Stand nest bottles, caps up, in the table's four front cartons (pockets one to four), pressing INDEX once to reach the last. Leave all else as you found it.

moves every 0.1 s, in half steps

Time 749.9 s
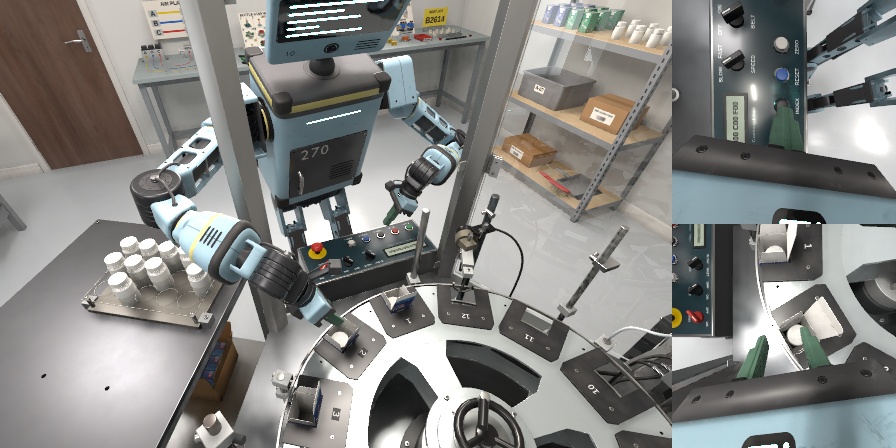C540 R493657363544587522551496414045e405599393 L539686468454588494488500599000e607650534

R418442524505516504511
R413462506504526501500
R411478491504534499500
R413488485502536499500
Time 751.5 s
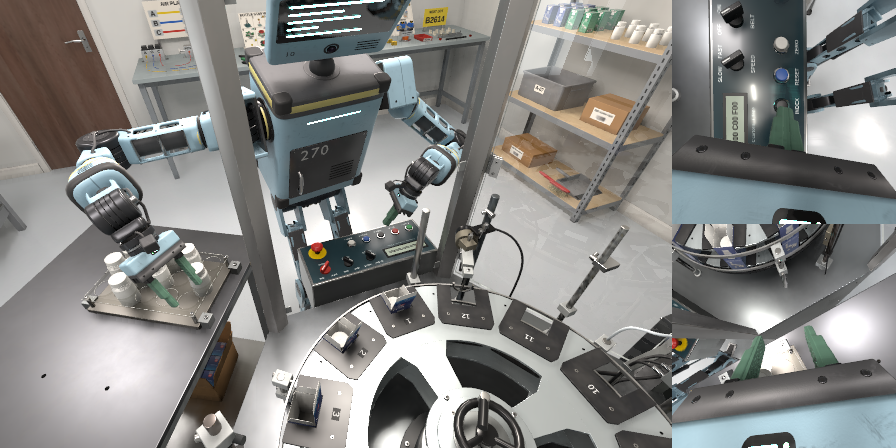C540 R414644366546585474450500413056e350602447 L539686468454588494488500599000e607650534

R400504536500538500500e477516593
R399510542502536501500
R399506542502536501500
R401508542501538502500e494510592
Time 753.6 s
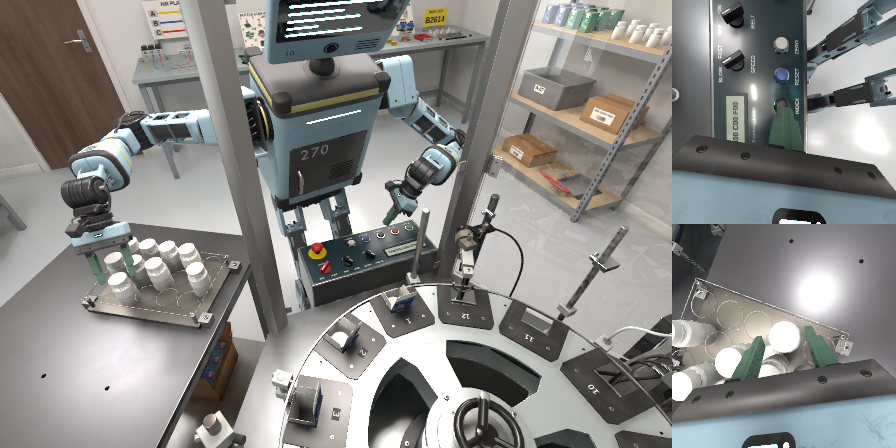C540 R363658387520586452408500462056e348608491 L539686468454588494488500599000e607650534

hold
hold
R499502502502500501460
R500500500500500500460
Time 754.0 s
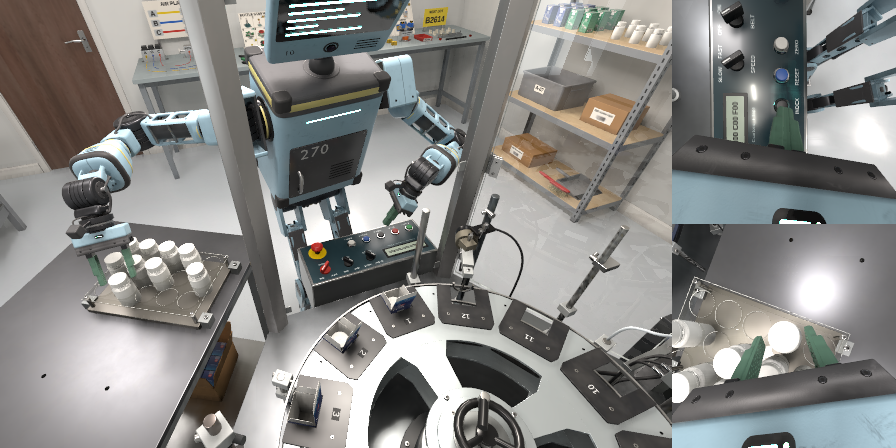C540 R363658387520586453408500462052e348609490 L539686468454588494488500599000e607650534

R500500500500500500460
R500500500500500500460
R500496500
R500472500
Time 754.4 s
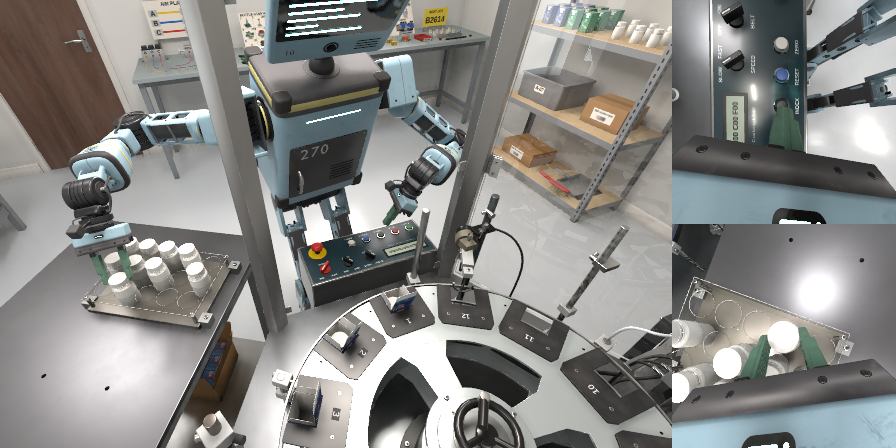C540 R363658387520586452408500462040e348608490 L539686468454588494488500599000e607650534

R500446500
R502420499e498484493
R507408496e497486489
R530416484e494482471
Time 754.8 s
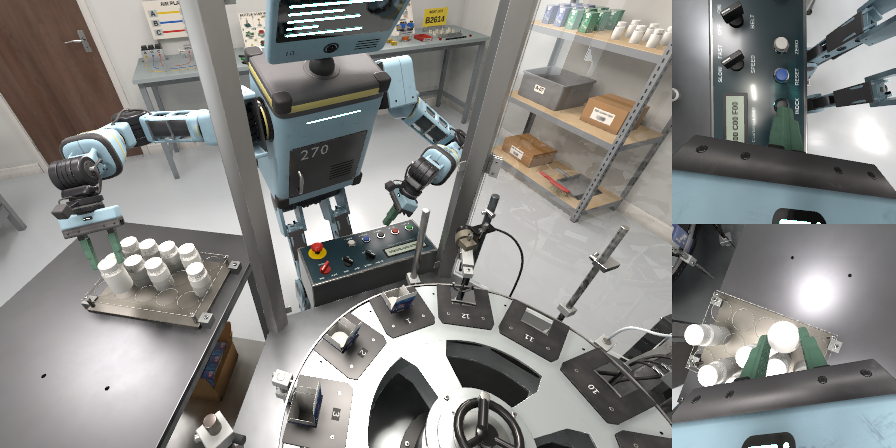C540 R364642387519586452408500462040e348605489 L539686468454588494488500599000e607650534

R555436468e491480452
R575468457e492482440
R585494449e495486432
R590504447499500498500e499490425
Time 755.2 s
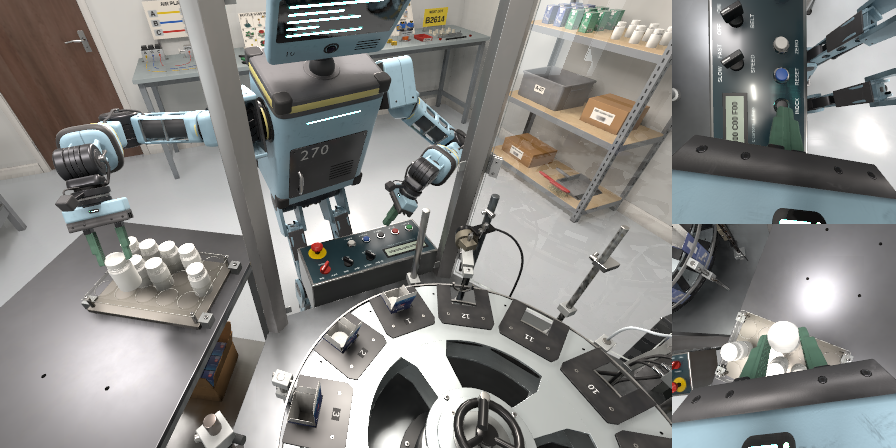C540 R379633378519586453408500462040e346601477 L539687468454588494488500599000e607650534

R592504447e503490418
R592504449498498499500
R592504449
R592506449
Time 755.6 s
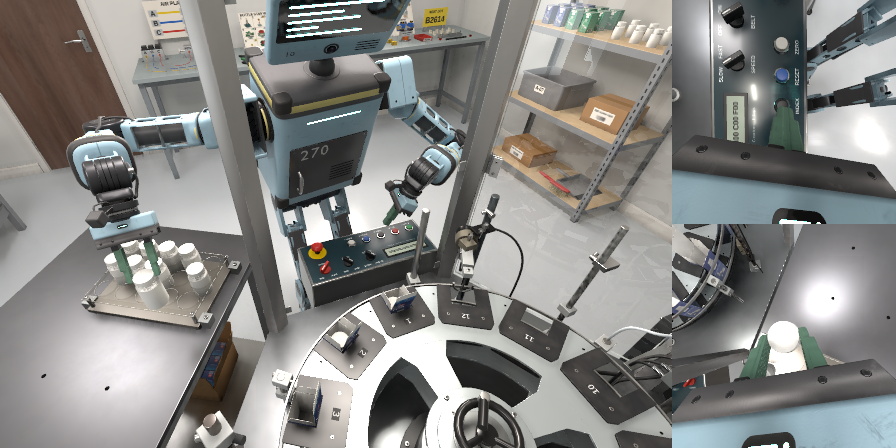C540 R399634367520585452408500461040e348599458 L539686468454588494488500599000e607650534

R590504449
R590504449
R592506449
R592508449498500499500
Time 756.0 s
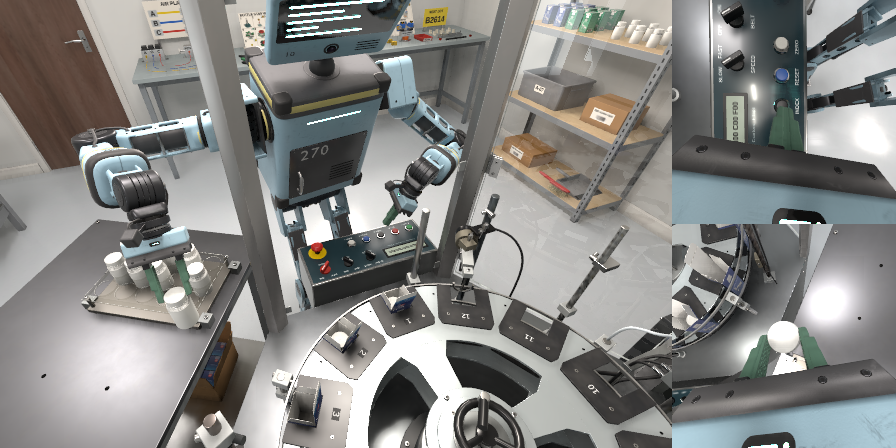C540 R419635355520586452408500461040e355598436 L539686468454588494488500599000e607650534

R590506449498502499500
R590510449498506499500
R589516451500510500500e567498417
R588522453500514500500
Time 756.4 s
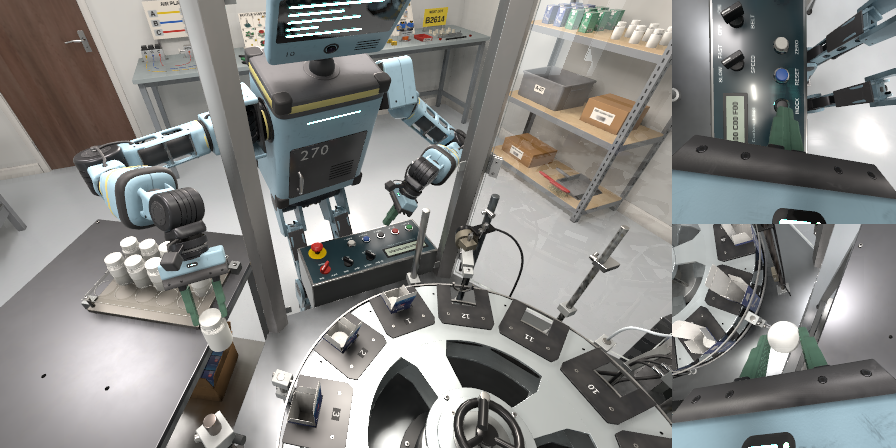C540 R439638344518585451406500465040e368598417 L539686468454588494488500599000e607650534

R588524454500518500500
R582534459500522500500
R575532463500524500500
R558526471500522500500
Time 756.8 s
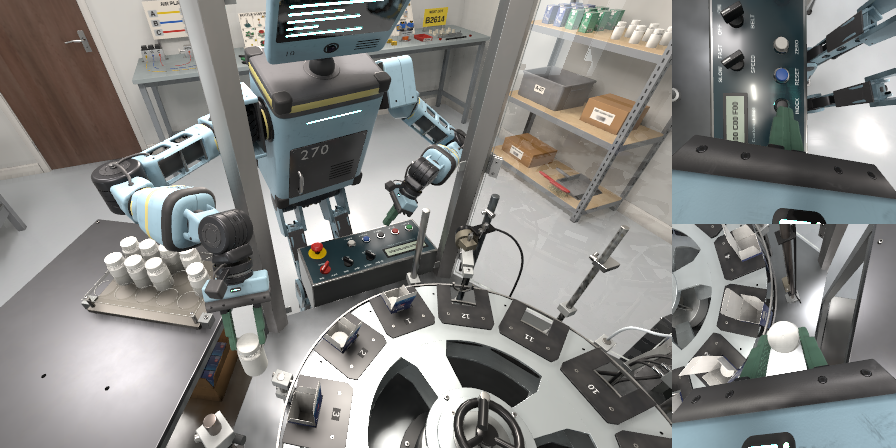C540 R458644334511586449402500480040e386600402 L539686468454588494488500599000e607650534

R541520481500516500500
R519510491500508500500
hold
R500500500
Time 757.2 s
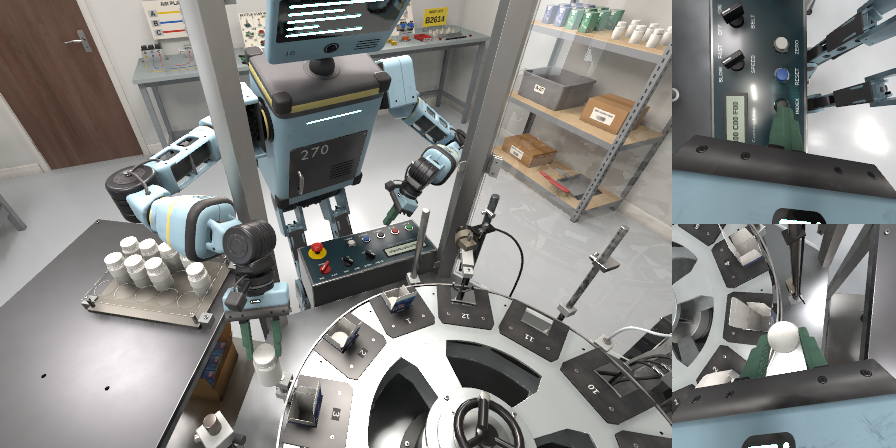C540 R463647331506586449401500488040e393601398 L539686468454588494488500599000e607650534

R500500500
hold
hold
R512506479499500496500
R525512457498500491500e529502487
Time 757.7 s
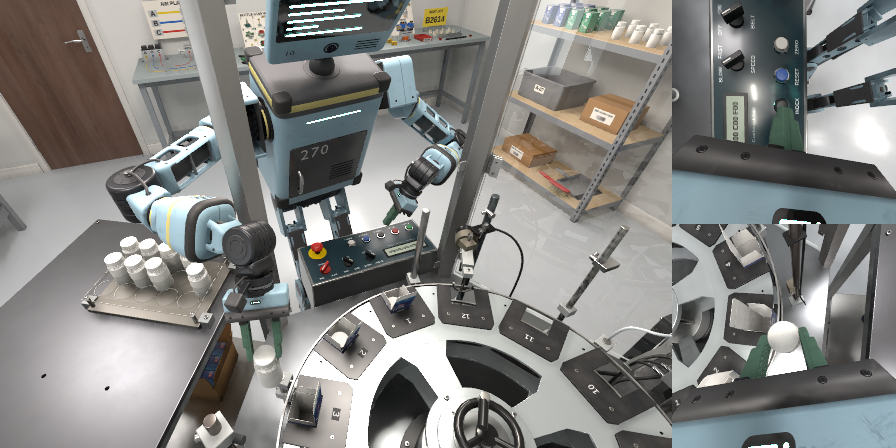C540 R464648329508586449401502488040e394602398 L539686468454588494488500599000e607650534

R537516450498500491500e540504482
R545516452499500489500e544508484
R551516467499500489500
R549512481498500491500
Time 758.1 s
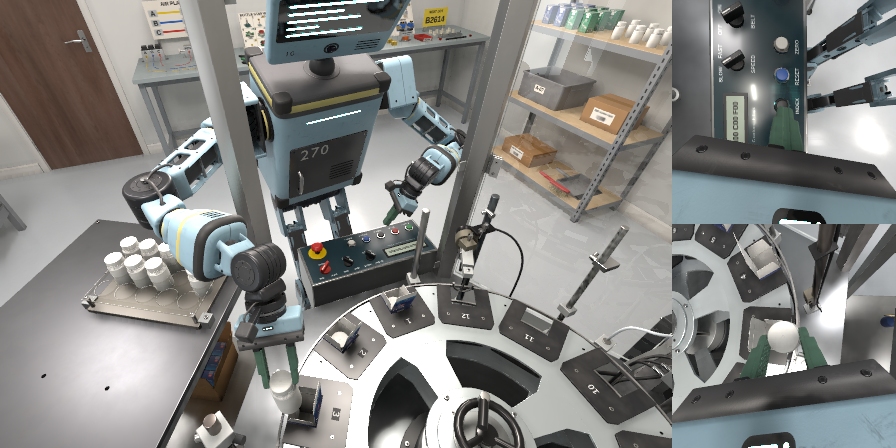C540 R474651319514585448401509488040e404603394 L539686468454588494488500599000e607650534

R536524491500500494500
R520530495501500496500
R509538496502500501500
R503544497501500502500
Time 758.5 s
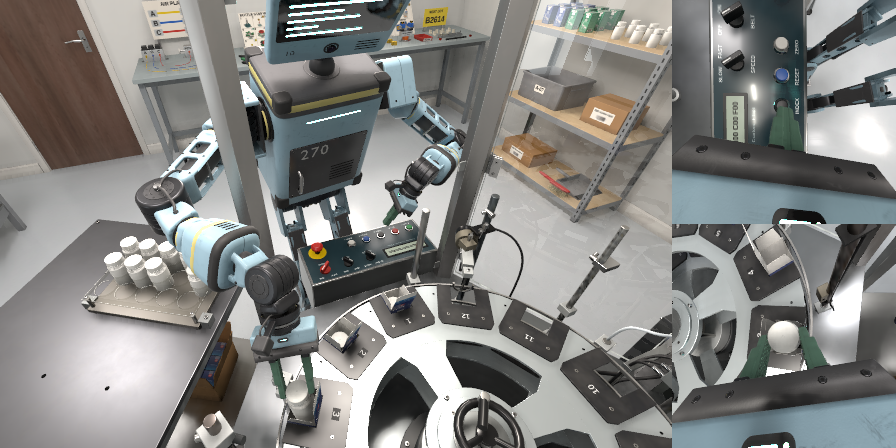C540 R479658318516585449401512488040e409606393 L539686468454588494488500599000e607650534

R502548501501500502500
R502548501501500504500
R502544499501500504500
R502538501501500504500
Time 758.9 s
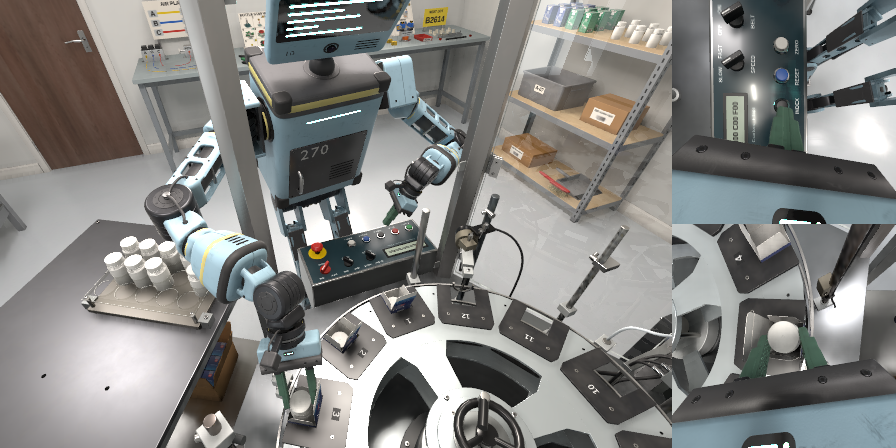C540 R479668318514586450401509488040e412611393 L539686468454588494488500599000e607650534

R502522501
hold
hold
hold
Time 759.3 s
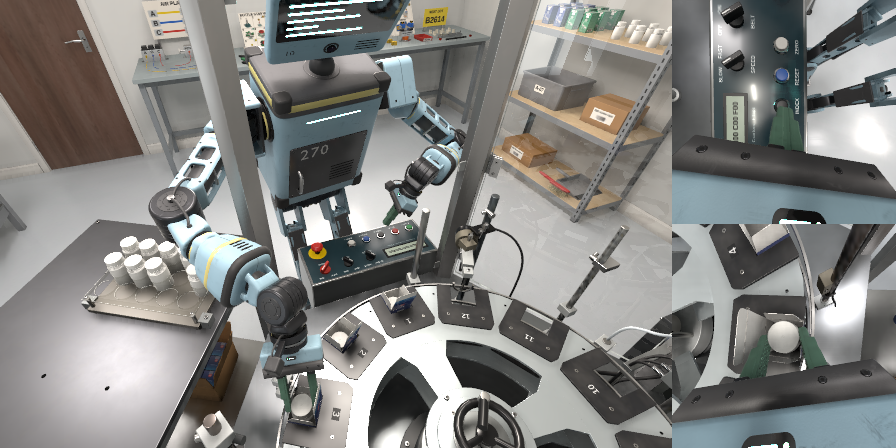C540 R480671318513586450401508488040e413612393 L539686468454588494488500599000e607650534

R500500500502500501510
R500500500502500501504
hold
hold
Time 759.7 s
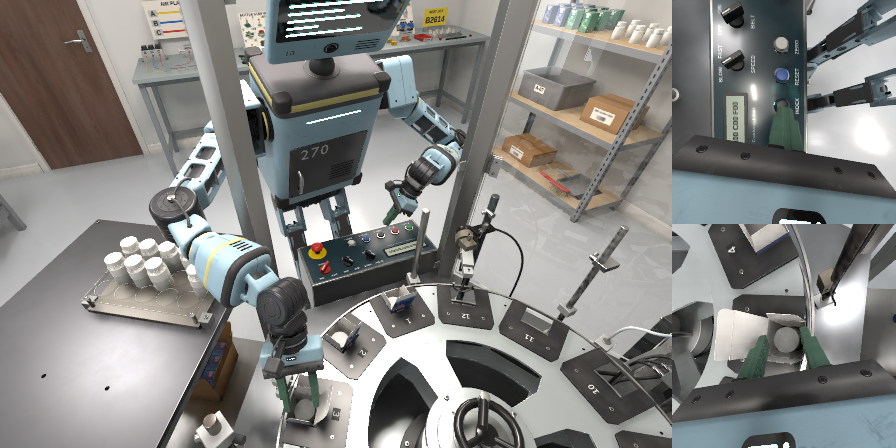C540 R480671318513586451401508488044e413612392 L539686468454588494488500599000e607650534

R496488499498500499500
R493464494496500501500
R478442496495500503500 L494508498499500502500
R459432505496500505500 L484524498499500504500
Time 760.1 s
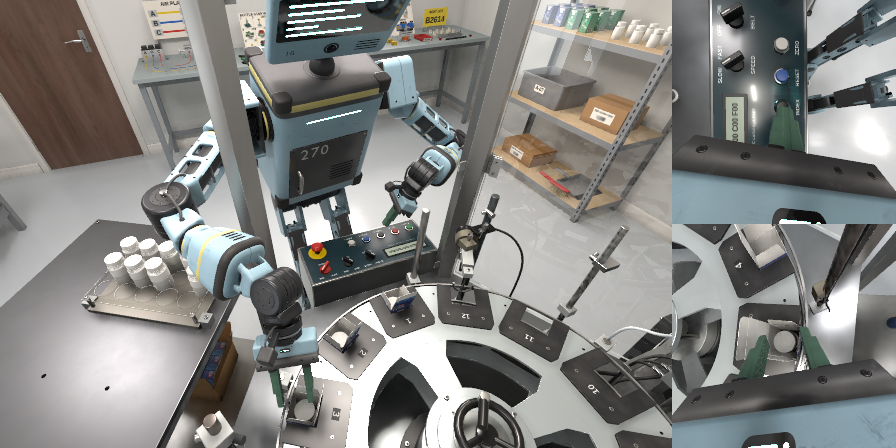C540 R476662317511585448401506488044e410609393 L538688468453588494488500599000e607651534

R440432514500500508500e447462510 L478534496501500504500
R429436523502498509500e437462517 L482534497501500504500
R424446534502498507512 L490532497
R421456544499496504500 L494526500
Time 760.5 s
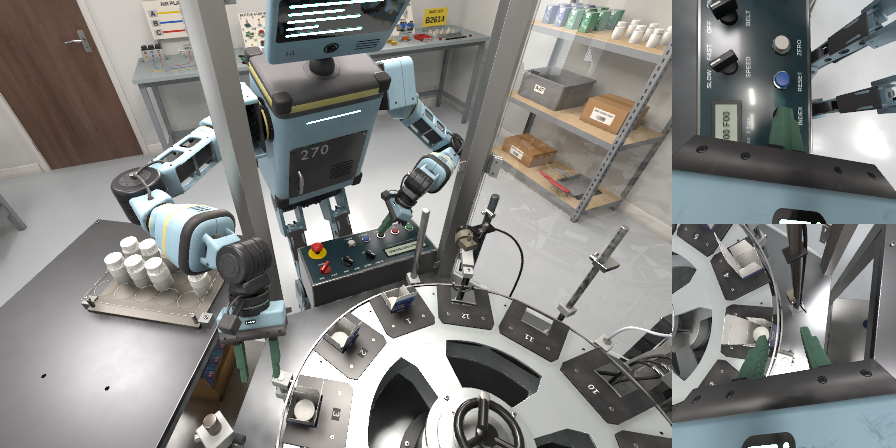C540 R460649324507585448401501487053e396601397 L535695467451587495488500599000e604654535

R421468552499494502500 L498522501
R421476557500492500500 L500518500
R426484562500486500500 L500514500
R432492570502480501500 L500512500500500500500
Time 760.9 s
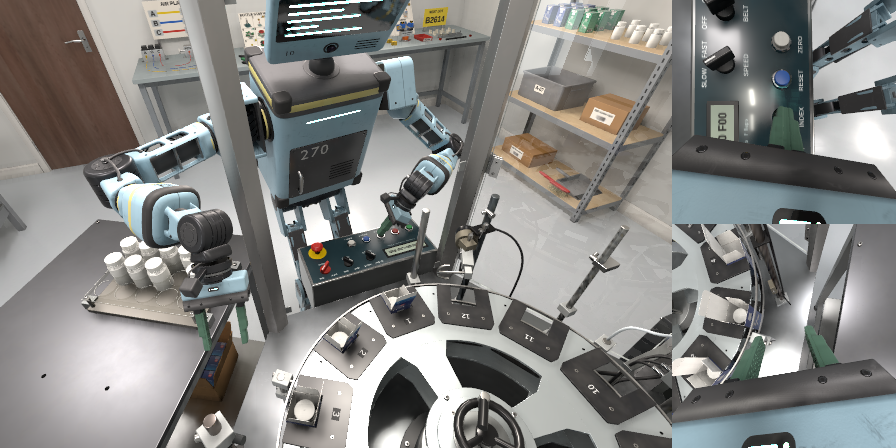C540 R444643337512585448402500478056e377600408 L534697467450587494489500599000e603655536

R437498576502476501500 L500498500
R441502581502472501500 L500472500
R447504585502468501500 L494440492500500500517
R448506587502468501500 L483420480499500502500
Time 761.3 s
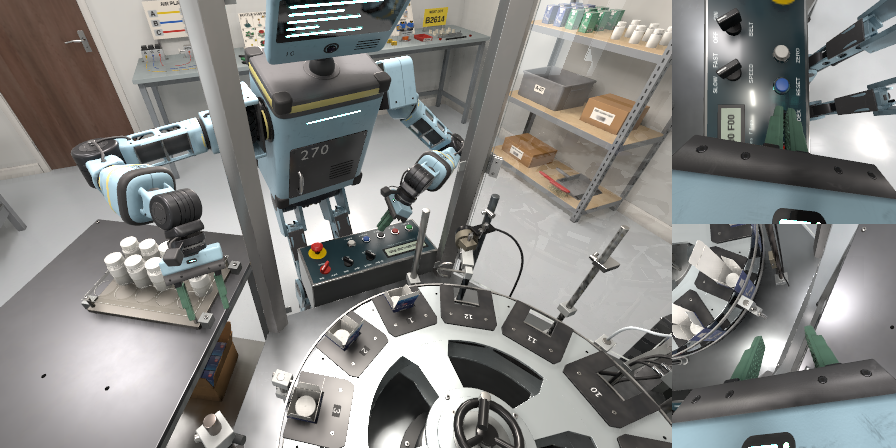C540 R431644355522585452410499457056e360599427 L533688466450586494488500599012e604654533

R448510587502468501500 L470414468501500504539
R446510587504466501500e452500601 L462420460500500506500
R446508587504466501500 L463434460500500506525
R448508587502466501500 L471452471
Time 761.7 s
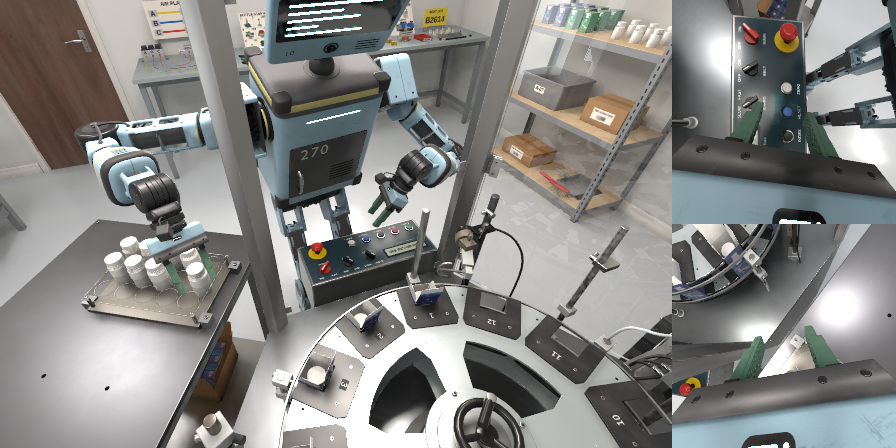C540 R419645375532586460423499436056e349598449 L526672458447584494488500599056e601655518

R448508587502468501500 L482472482499500502500
R449506583502470501500e488500601 L493488494
R457506571502474501500e494506586
R469506551502480499500
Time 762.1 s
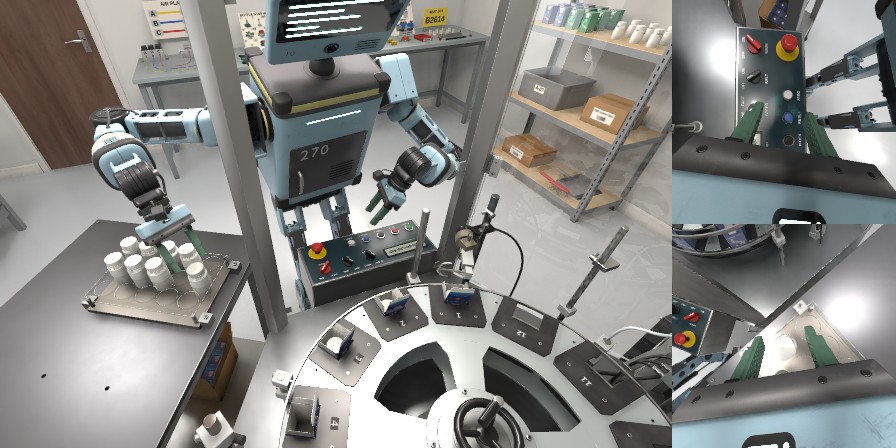C540 R409647392539586468438499422056e346598472 L524669457446584494488500599056e600655513

R481504530502488499500
R492502512502494501500
hold
hold
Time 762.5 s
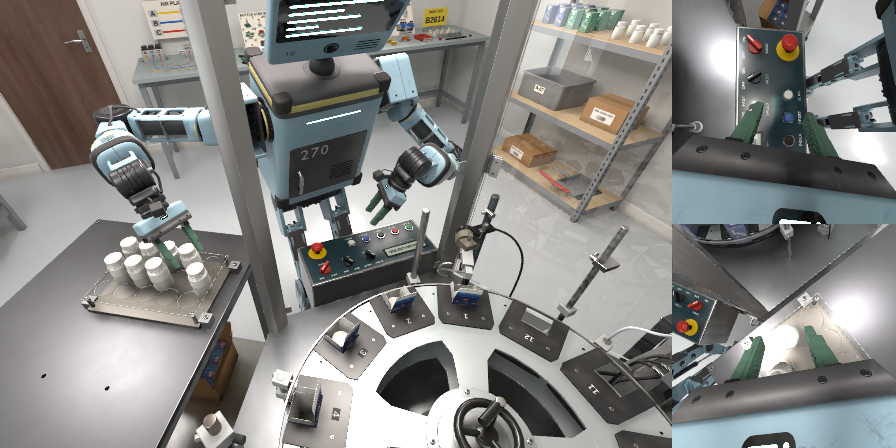C540 R408647394541586471442500419056e346598477 L524670456446584494488500599056e600655513

hold
hold
hold
hold
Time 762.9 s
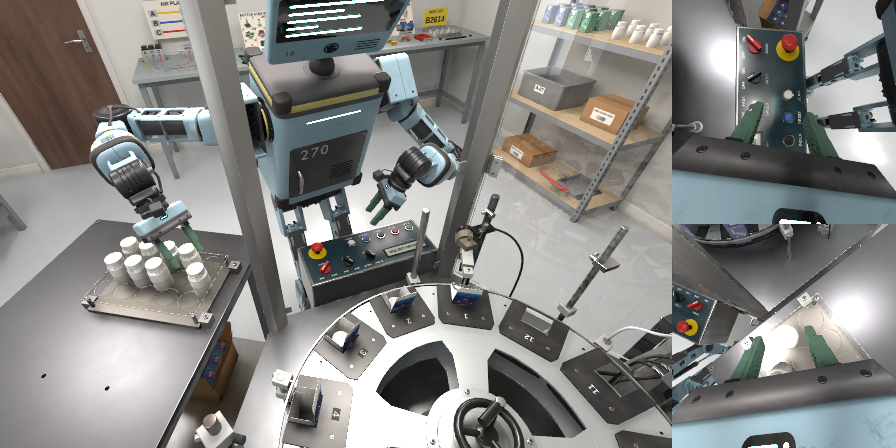C540 R408647394541586471441500419056e346598477 L524670456446584494488500599056e600655513

hold
hold
R502518501
R504534501
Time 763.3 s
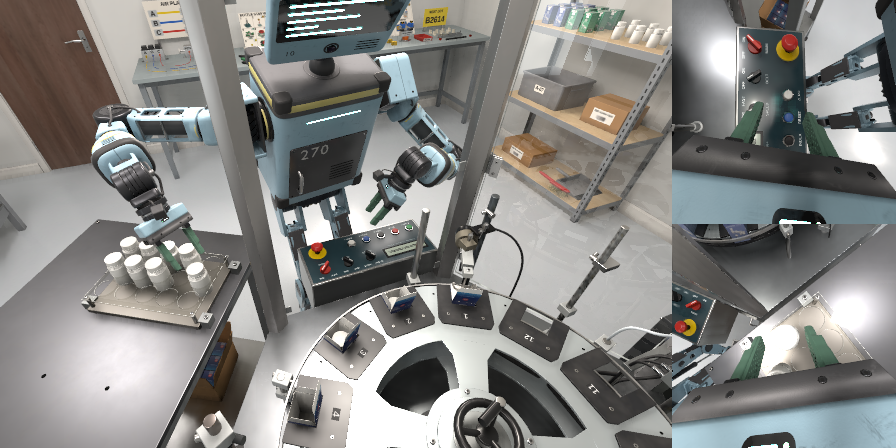C540 R408650394541587471441500419056e346598476 L524670456446584494488500599056e600655513

R503538503
R501536502
R500530500e499506496
R500524500e502508494
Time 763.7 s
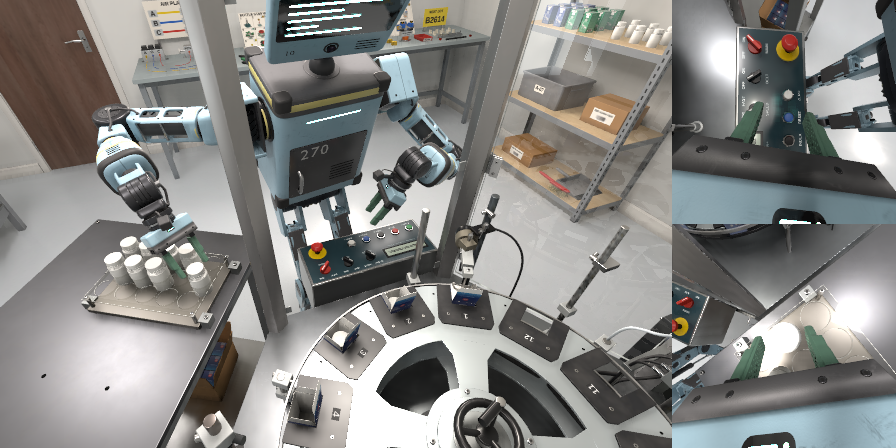C540 R408657394541586471441500419056e346598476 L524669456446584494488500599056e600655513

hold
R500504500
hold
R500500500500500500460
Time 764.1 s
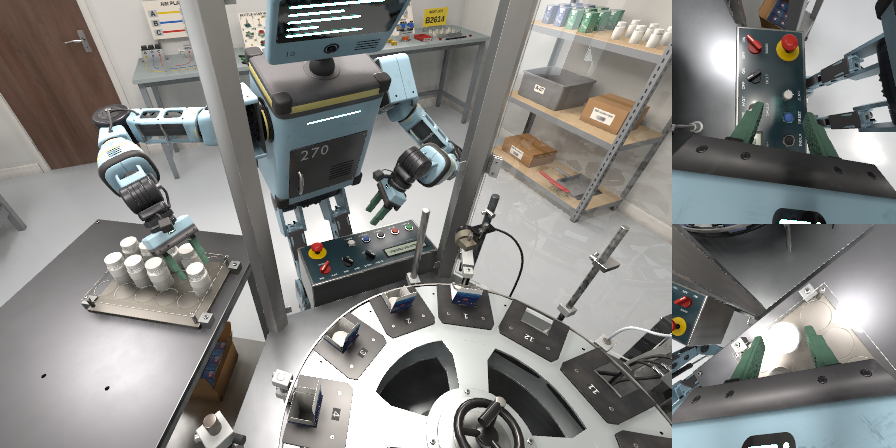C540 R408658394541586471441500419055e346598475 L524670456446584494488500599056e600655513

R500500500500500500460
R500500500500500500460
R500500500500500500490
R500496500500500500490
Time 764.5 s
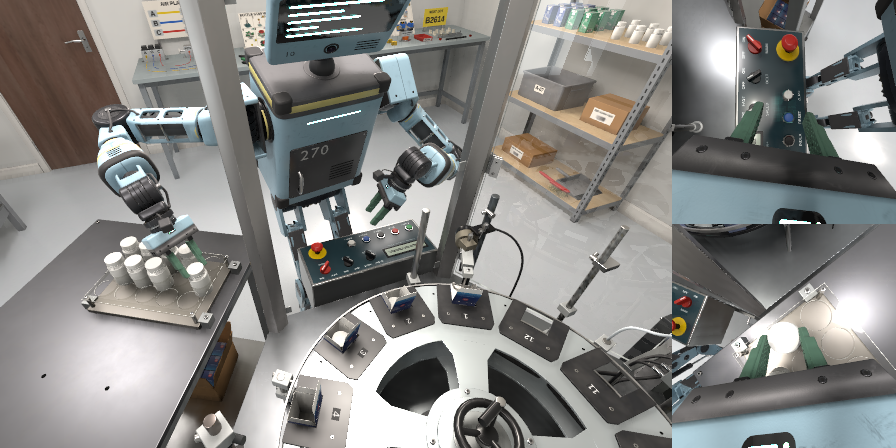C540 R408658394541586471441500419040e346598475 L524670456446584494488500599056e600655513

R500472500500500500490
R500442500
R502416499e499500504
R506404493500502500500e498502491
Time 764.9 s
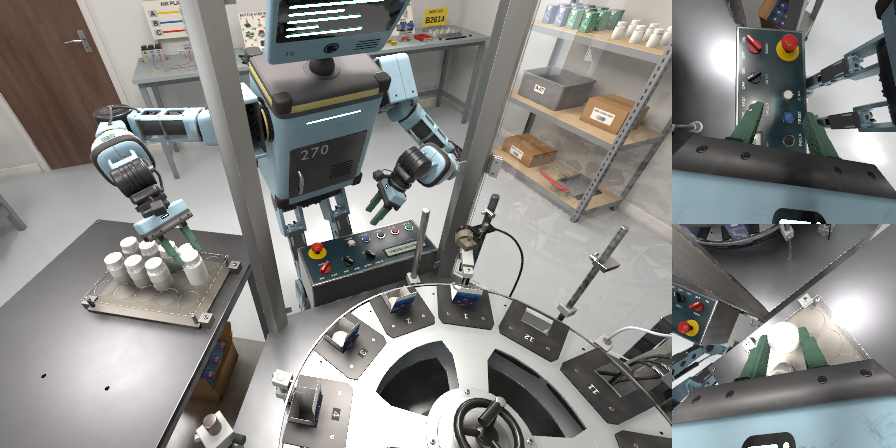C540 R409643394541586470441500419040e346598476 L524669456446584494488500599056e600655513

R522418467500510500500e499498454
R541444437500518500500
R555476418500522500500
R561498409498526499500
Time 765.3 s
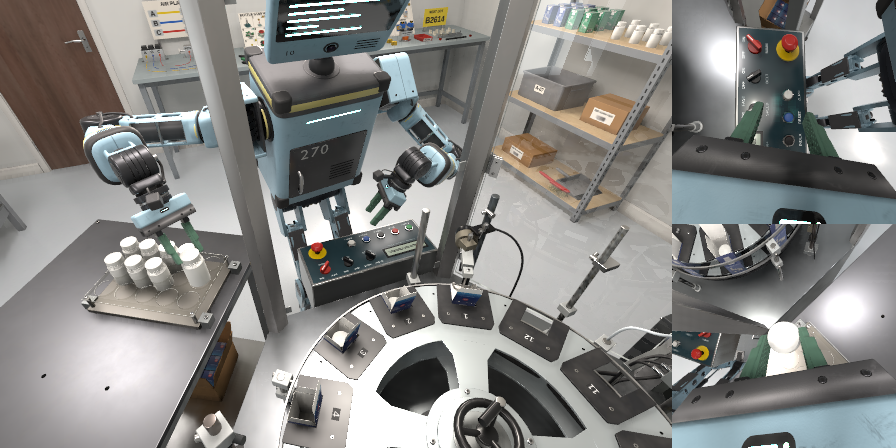C540 R418633380536587465431500428040e347596460 L524670456446584494488500599056e600655513

R562506407498526499500
R561508409498526499500
R561508409498528499500
R561510409498528499500
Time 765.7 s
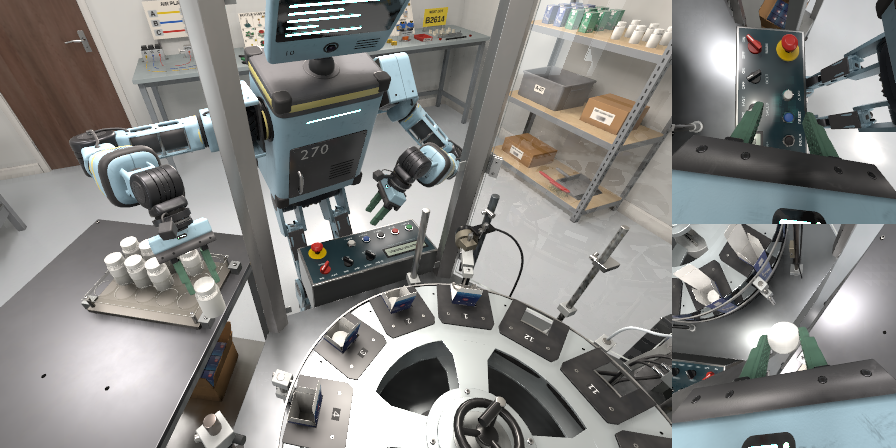C540 R432635360529586459417500444040e356596435 L524670456446584494488500599056e600655513

R565514412498528499500
R567518417498530499500
R572524423498532499500e579512412
R576530430499532502500e586510418
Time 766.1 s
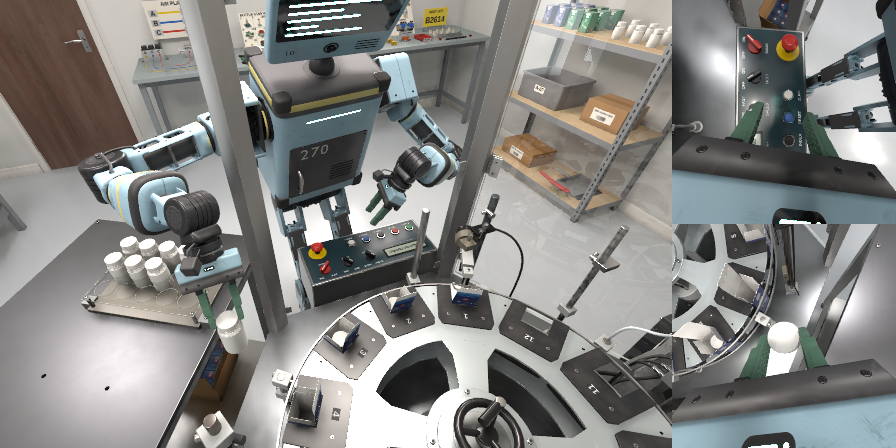C540 R447639342519586453407501464040e371600414 L524670456446584494488500599056e600655513

R578532439499534502500e592512426
R575536449499532502500
R559532463499526502500
R540526478500518500500
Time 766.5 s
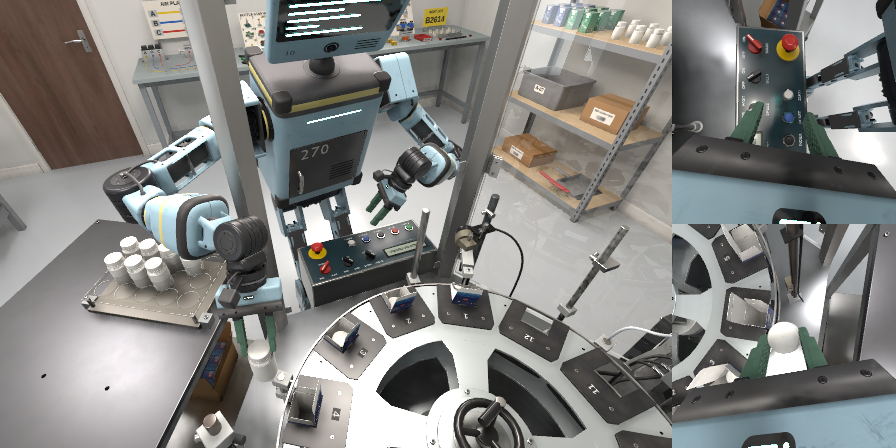C540 R462646332508587451401500485040e390603400 L524670456446584494488500599056e600655513

R520512489498510499500
hold
hold
hold
hold
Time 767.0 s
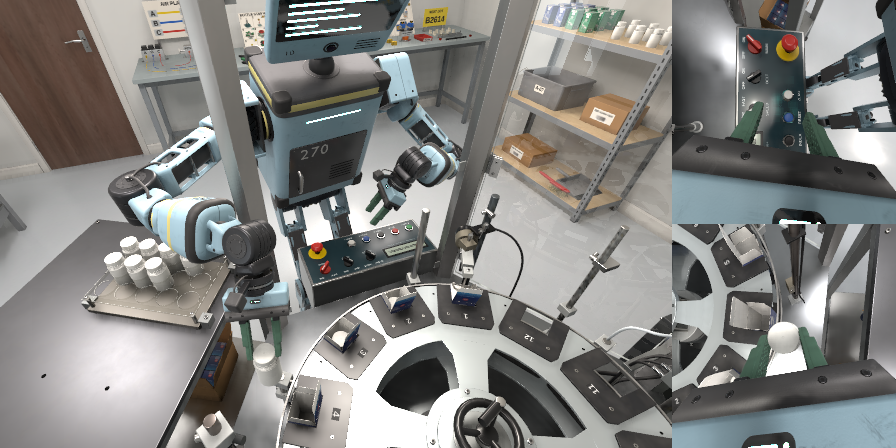C540 R463647331506586450401500488040e394604398 L524670456446584494488500599056e600655513

R510506478501500496500
R523512455500500492500
R538516448499500489500
R545516452497500489500
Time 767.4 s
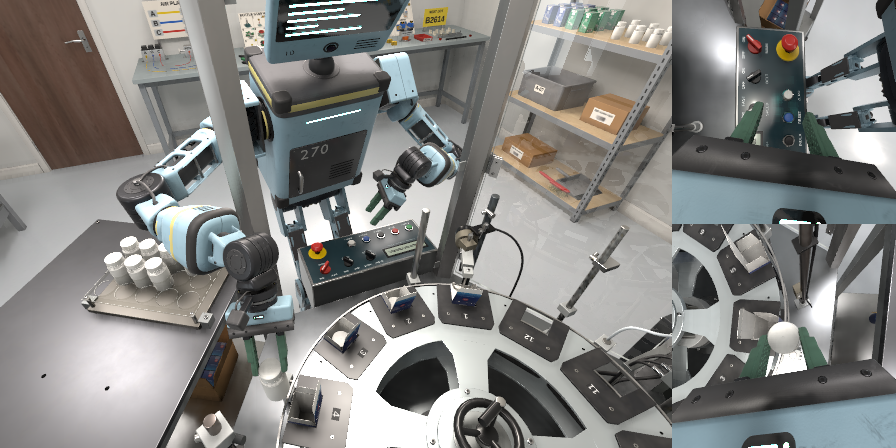C540 R468649323511586450401505488040e400605396 L524670456446584494488500599056e600655513

R549514466499500489500
R549514481498500491500 L500500500
R536522491500500494500
R520532495
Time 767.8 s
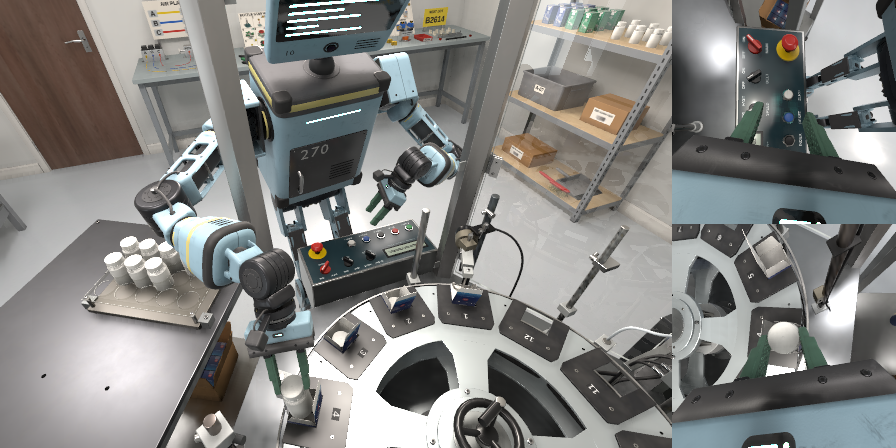C540 R478653318516585450401512488040e408608393 L524670456446584494488500599056e600655513

R507538496502500501500
R504542499501498502500e511508497
R502546501501498504500
R502548499501500504500
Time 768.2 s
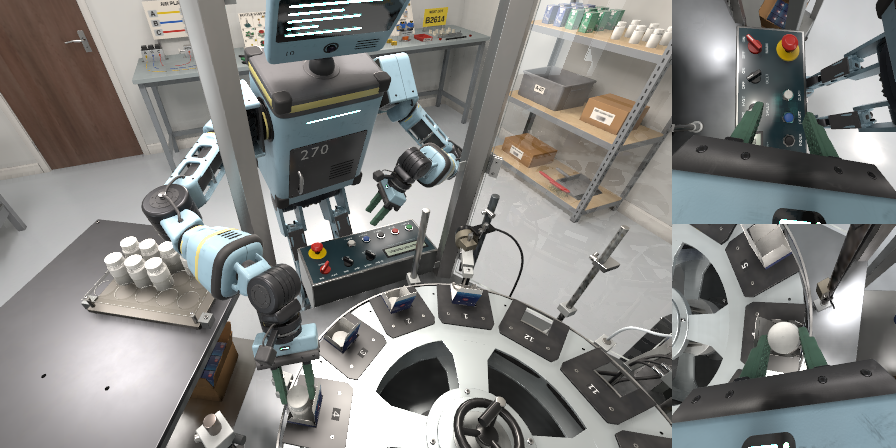C540 R479663318515586451401510487040e411611393 L524670456446584494488500599056e600655513

R502546499
R502538499501500502500
R500522500
hold
